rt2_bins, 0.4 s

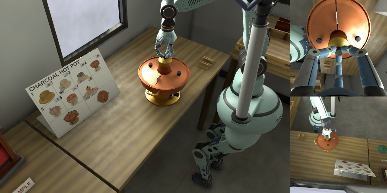R 356 189 1118, 1 -1 -100, 92 -39 1, 16, tips 0 -15 146, 14 8 146, -15 9 146. Base. Camera -180 1103 1888, 41 -57 -71, -81 -59 0

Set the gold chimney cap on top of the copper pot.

0 128 128 127 128 128 128 224 128 114 134 146 137 138 110 137 138 128 128 128
